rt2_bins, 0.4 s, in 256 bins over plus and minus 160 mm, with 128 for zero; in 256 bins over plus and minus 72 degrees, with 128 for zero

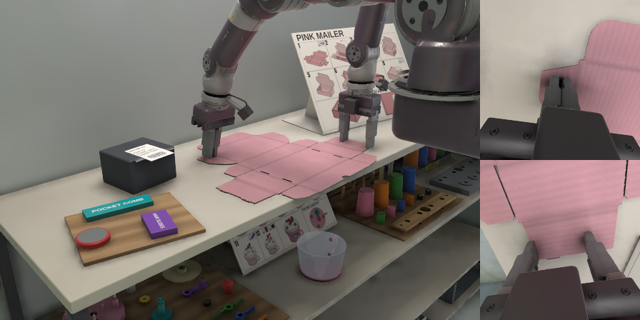R 431 -185 15, 0 0 -100, 100 5 0, 66. L 630 143 17, 17 6 -98, 4 -100 -5, 5. Base. Camera -221 797 404, 70 -62 -36, -67 -74 -3

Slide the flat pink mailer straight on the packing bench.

0 121 123 124 128 128 125 76 129 127 139 128 128 124 233 128 128 128
